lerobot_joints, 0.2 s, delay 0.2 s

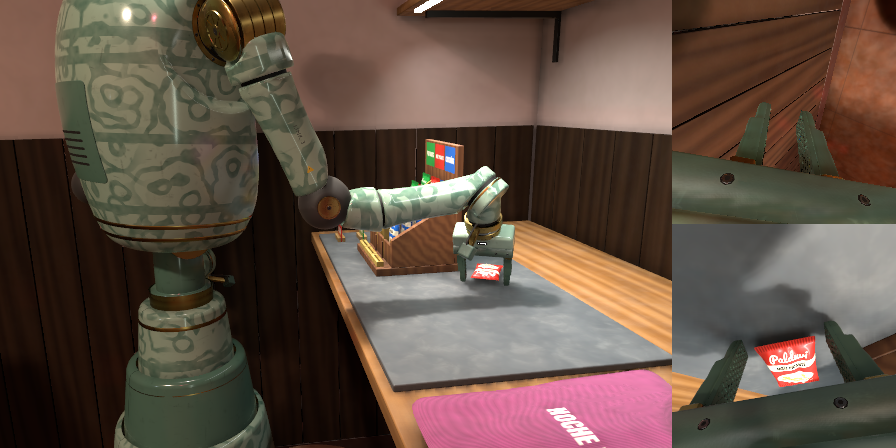R joints 19 7 28 80 50 -100 152, 482 -392 828, 37 20 -91, -49 87 -1, 74. L joints -25 -1 -13 78 -33 -71 24, 143 289 642, 15 58 -80, -57 -61 -55, 26. Torso joints 421. Base. Camera -403 -1008 1179, 61 76 -22, 77 -63 -2
{"right_j1.pos": 19.4, "right_j2.pos": 6.8, "right_j3.pos": 28.3, "right_j4.pos": 79.7, "right_j5.pos": 50.1, "right_j6.pos": -99.9, "right_j7.pos": 152.3, "right_grip.pos": 68, "left_j1.pos": -25.2, "left_j2.pos": -0.7, "left_j3.pos": -13.1, "left_j4.pos": 78.1, "left_j5.pos": -32.9, "left_j6.pos": -71.0, "left_j7.pos": 24.3, "left_grip.pos": 24, "t1.pos": 421.3, "forward.pos": 0.0, "left.pos": 0.0, "turn_left.pos": 0.0}

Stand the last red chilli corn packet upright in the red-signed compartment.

{"right_j1.pos": 19.6, "right_j2.pos": 6.8, "right_j3.pos": 28.3, "right_j4.pos": 79.5, "right_j5.pos": 50.1, "right_j6.pos": -100.0, "right_j7.pos": 152.4, "right_grip.pos": 47, "left_j1.pos": -25.1, "left_j2.pos": -0.7, "left_j3.pos": -13.1, "left_j4.pos": 78.1, "left_j5.pos": -32.9, "left_j6.pos": -71.0, "left_j7.pos": 24.3, "left_grip.pos": 24, "t1.pos": 421.3, "forward.pos": -0.1, "left.pos": 0.1, "turn_left.pos": 0.0}
